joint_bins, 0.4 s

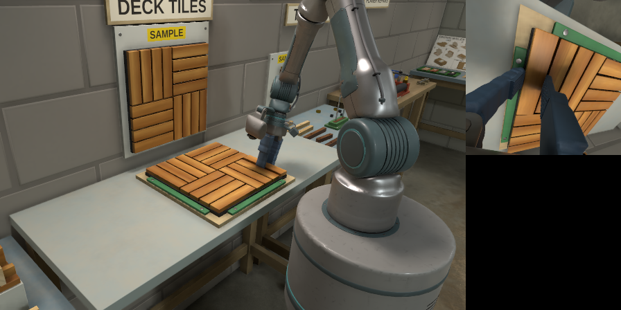R joints 30 32 123 27 37 -53, 418 -142 46, 1 31 -95, 0 95 31, 34. Torso joints 196. Base. Camera -194 740 582, 58 -69 -43, -75 -66 5

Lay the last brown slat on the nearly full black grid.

128 128 128 128 128 128 139 128 128 128 128
